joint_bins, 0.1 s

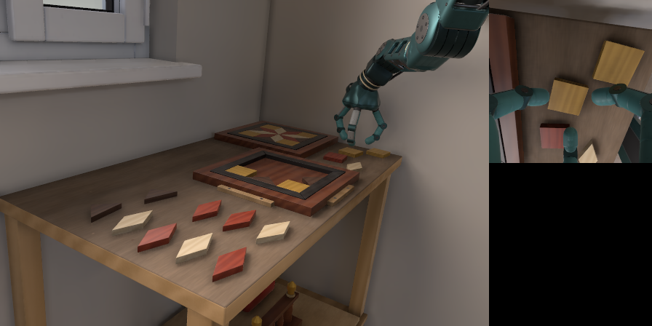R joints 29 30 54 27 -53 135, 554 -212 36, 0 0 -100, -99 -10 0, 57, tips 0 -37 143, 32 18 142, -32 18 142. Torso joints 792. Base. Camera -275 598 308, 83 -47 -30, -47 -88 8

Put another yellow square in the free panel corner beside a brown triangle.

128 130 120 130 134 124 98 128 128 128 128 128 128 128 128 128 128 128 128 128
